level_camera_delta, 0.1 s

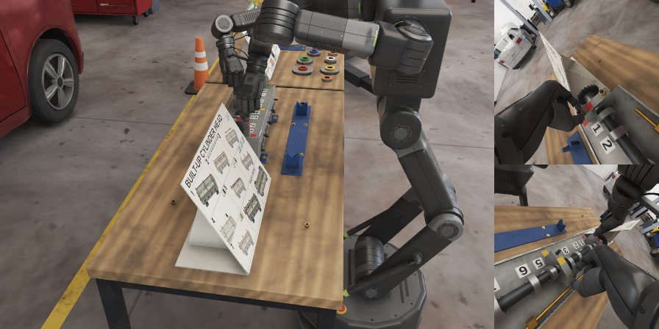R -46 672 1512, 0 100 1, 32 1 -95, 1, tips 15 35 124, 16 57 125, 6 44 71, -10 40 63, -21 40 56. L -14 672 1310, 1 100 0, 35 0 94, 1, tips 15 -35 124, 16 -57 125, 7 -44 69, -10 -40 61, -21 -40 55. Base. Camera 860, -1 55 84, 100 1 0

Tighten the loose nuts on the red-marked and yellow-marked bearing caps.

R500499502499553501499t503514495i502484494m500500498r500500498l501501498 L498500500501552501499t502483494i502516493m500500497r500500498l500501499 B500500500
